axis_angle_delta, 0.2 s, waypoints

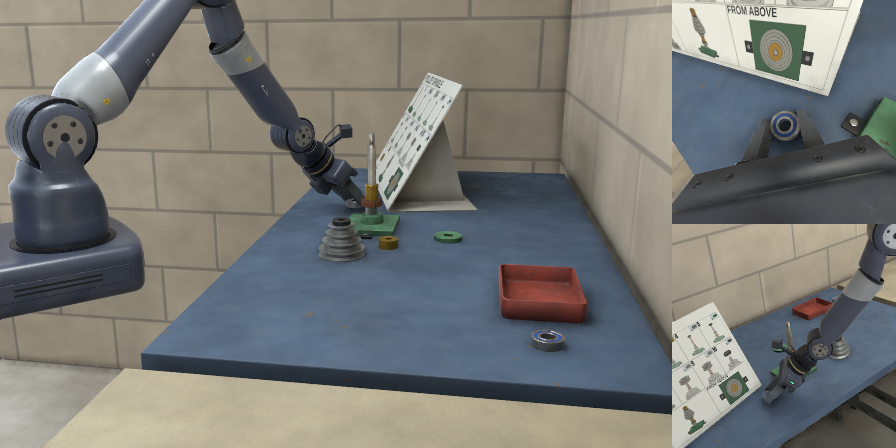R 678 64 24, 71 7 -70, 11 -99 1, 39. Base. Camera -176 -1168 382, 53 81 -27, 84 -55 -1

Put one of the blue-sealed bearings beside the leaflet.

position: 0.0 0.0 -0.7; rotation: 0.26 -0.52 -0.81 0.2; gripper: 2.9
base: 0.0 0.0 0.0
